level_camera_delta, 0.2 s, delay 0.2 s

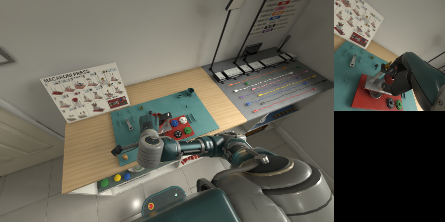R -92 528 268, -5 96 29, -17 -29 94, 19, tips 15 22 124, 15 70 125, 6 43 74, -10 41 66, -21 39 60. Base. Camera 762, 0 82 57, 100 0 0

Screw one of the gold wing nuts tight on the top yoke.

R475500515500500500499t500501500i501498500m500500500r500500500l500500500 B500500500
